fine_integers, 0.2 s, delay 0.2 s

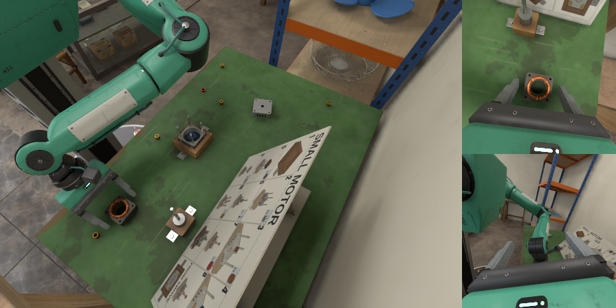R 323 -310 329, 14 99 -7, 90 -10 42, 110. L 461 -173 35, 47 1 -88, 4 -100 1, 83. Base. Camera 795 -177 617, -27 42 -87, 84 54 0
32309,-30958,32906,-11468,-15363,-15740,11000,46073,-17345,3530,-30476,-578,-7580,8306,0,0,0

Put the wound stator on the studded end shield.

32307,-30954,32913,-11474,-15360,-15732,11000,46037,-17351,2419,-30521,-588,-7592,8306,-14,-2,-2
